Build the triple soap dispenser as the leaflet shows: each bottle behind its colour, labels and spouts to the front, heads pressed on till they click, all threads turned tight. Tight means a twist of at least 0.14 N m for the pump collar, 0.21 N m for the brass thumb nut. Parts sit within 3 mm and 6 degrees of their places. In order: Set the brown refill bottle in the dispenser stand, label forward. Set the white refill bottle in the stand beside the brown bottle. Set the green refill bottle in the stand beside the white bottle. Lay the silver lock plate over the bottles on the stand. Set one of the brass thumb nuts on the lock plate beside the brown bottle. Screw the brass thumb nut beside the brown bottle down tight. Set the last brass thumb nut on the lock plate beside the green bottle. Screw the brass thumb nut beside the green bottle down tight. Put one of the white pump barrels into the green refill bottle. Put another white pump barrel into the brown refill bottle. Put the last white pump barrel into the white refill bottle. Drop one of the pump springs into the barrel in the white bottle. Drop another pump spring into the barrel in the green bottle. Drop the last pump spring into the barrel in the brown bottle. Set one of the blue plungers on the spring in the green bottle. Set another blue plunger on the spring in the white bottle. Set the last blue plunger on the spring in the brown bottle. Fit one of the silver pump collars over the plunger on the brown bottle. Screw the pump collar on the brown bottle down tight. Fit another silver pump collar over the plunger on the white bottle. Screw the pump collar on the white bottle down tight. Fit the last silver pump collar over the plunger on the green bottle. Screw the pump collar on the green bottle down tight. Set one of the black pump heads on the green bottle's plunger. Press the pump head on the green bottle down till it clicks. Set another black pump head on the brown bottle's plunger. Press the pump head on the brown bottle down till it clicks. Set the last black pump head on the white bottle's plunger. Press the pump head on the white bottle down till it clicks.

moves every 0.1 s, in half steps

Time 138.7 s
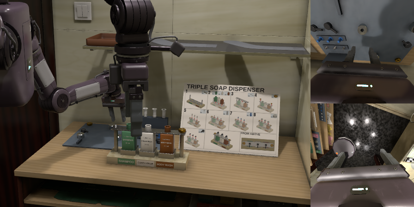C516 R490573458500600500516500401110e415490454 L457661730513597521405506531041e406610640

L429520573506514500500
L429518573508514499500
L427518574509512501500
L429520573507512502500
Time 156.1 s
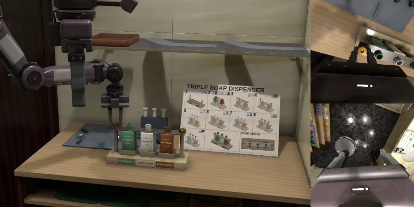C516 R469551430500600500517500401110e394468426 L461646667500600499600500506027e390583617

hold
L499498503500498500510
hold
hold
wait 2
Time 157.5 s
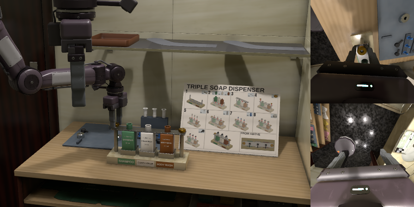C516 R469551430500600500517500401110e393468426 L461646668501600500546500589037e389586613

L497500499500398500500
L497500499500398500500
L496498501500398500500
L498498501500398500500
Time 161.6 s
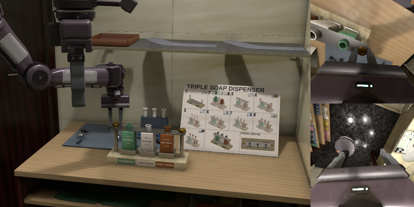C516 R469551430500600500517500401110e394468425 L461646667500600500400500501027e398582610

L499498504500606500500
L499498504500606500500
L499498504502606499500
L501498504501606497500
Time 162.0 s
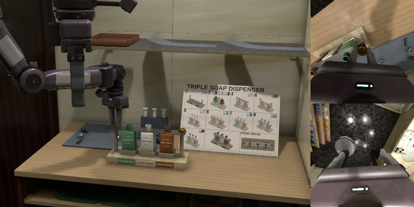C516 R469551430500600500517500401110e394467426 L461646667499600500433500574027e393585610

L501498504499606498500
L501498502501606497500
L501498502501606497500
L503498501500606500500
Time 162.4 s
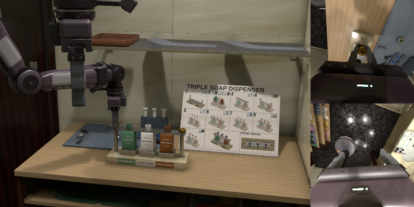C516 R469551431500600500517500401110e394467426 L461646668500600500510500600027e390586611

L503498501500606500500
L503498501499606498500
L502498499499606498500
L502498499499606498500
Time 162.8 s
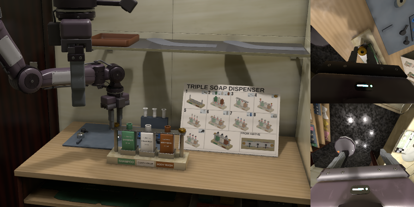C516 R469551431500600500517500401110e394467426 L461646668500600500580500560027e389585614

L502498499499606498500
L500498500499606498500
L499498498499606498500e506488523
L499498498499606498500
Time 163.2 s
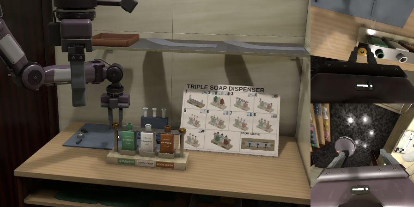C516 R469551431500600500517500401110e394468426 L461646668500600500598500482027e390582619

L499498498499580498500
L499498498499536498500
hold
L499498498500500500500
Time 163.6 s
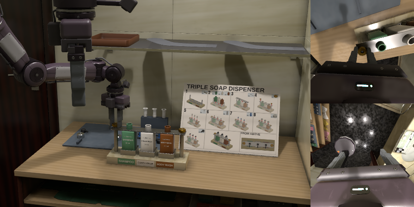C516 R469551431500600500516500401110e393468426 L461646668500600500585500448027e391581622

hold
hold
L497498499499500498510
hold
hold
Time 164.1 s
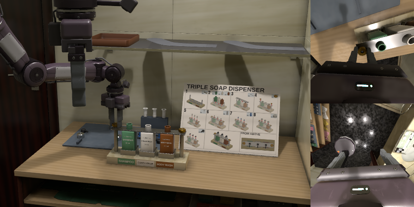C516 R469551431500600500517500401110e393468426 L461646668500600499585500448032e391581622

hold
L497498499500474500500
L498498501500432500500
L498500501500404500500
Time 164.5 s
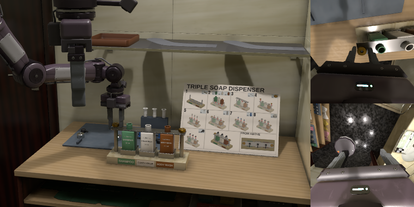C516 R469551431500600500517500401110e393468426 L461646668500600499595500470037e391582620

L498498501500394500500
L497498499500392500500
L497498499500394500500
L498498501501396502500
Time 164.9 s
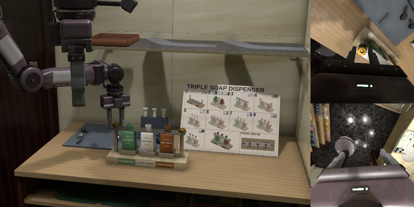C516 R469551430500600500517500401110e393468426 L461646668501600499587500550037e390585615

L498500501501394502500
L498500501502394499500
L498498501502394499500
L497498499500394500500
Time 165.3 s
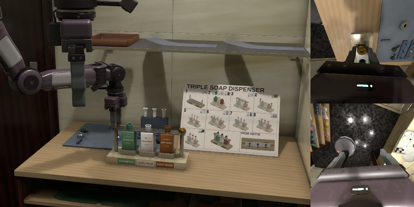C516 R469551430500600500517500401110e393468426 L461646668501600500532499595037e390586612

L496498499500394500500
L496498501500396500500
L498500501500396500500
L498500501500394500500
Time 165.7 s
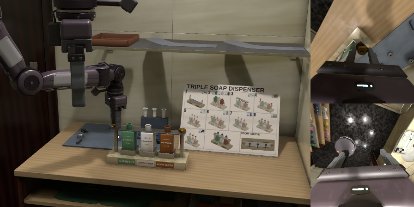C516 R469551430500600500517500401110e393468426 L461646668500600500443500582037e391585610

L498498501500394500500e530486500
L498498501500394500500
L497500499500394500500
L496500499500394500500
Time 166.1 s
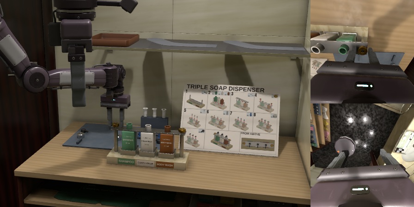C516 R469551430500600500517500401110e393468426 L461646668500600500401500514037e397583610

L496498501500394500500
L498498501500394500500
L498498501500396500500
L497498499500396500500
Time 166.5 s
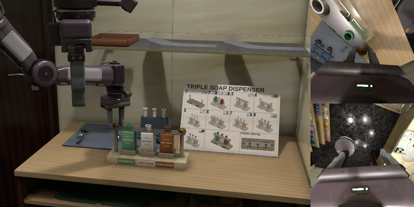C516 R469551430500600500517500401110e393468426 L461646668500600500423500437037e405578609

L497498499498394501500
L497498499498394501500
L498498501501396502500
L496498501501394502500
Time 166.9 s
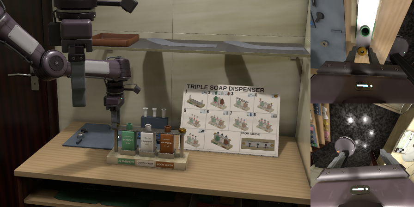C516 R469551430500600500517500401110e393468425 L461646668500600499494499400037e413571608

L498498501500394500500
L497498499500420500500
L497498499500462500500
hold
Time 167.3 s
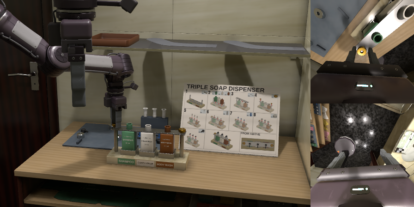C516 R469551430500600500517500401110e393468425 L461646668500600499550499413037e417568608

hold
L496498501500502500487
hold
hold
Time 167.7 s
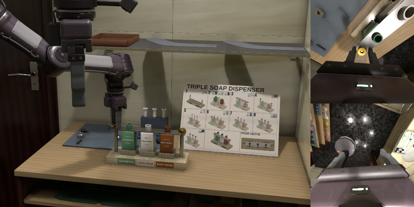C516 R469551430500600500517500401110e393468425 L461646668500600499549499413037e417568608

hold
hold
hold
L497500499500524500500
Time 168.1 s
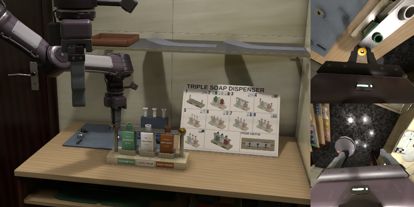C516 R469551430500600500517500401110e393468426 L461646668500600499547500412027e416568608

L497500499500568500500e484516504
L498500501500598500500
L498500501500606500500
L496500501500606500500
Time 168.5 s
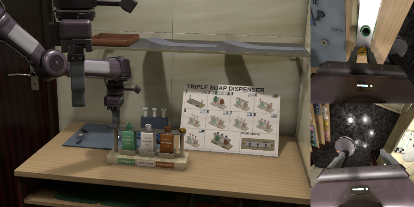C516 R469551430500600500517500401110e393468426 L461646668499600500476500403027e412572609

L496500501500608500500
L496498501499608498500
L499500503499606498500e462528506
L499500503500606500500
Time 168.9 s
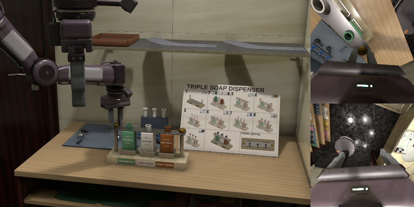C516 R469551430500600500517500401110e393468426 L461646667500600500412500452027e404578610

L497500503502608499500
L499500503500606500500
L499500503500606500500
L499500503502606499500
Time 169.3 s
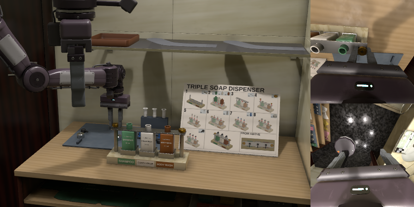C516 R469551430500600500517500401110e394468426 L461646667500600500405500532027e397583610

L499500503502606499500
L499500503500606500500
L501500502500606500500
L501500502500606500500
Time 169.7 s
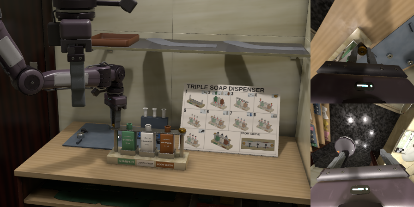C516 R469551430500600500517500401110e394468426 L461646668500600500459500591027e392585611

L501500502499606498500
L501500502499606498500
L501500502501606497500
L501500502499606498500
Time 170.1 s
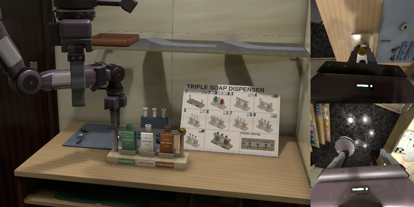C516 R469551430500600500517500401110e394468426 L461646668500600500539500592027e390586612

L500500500500606500500
L502498499502606499500
L502498499499606498500
L500498500499606498500
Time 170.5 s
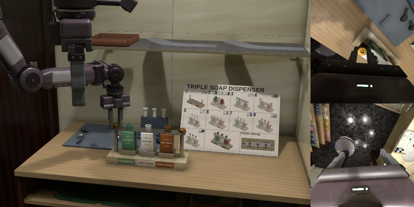C516 R469551431500600500517500401110e394468426 L461646668500600500594500534027e390585615

L500498500499606498500
L500498500500606500500e506486523
L500498500500606500500
L499498498499580498500
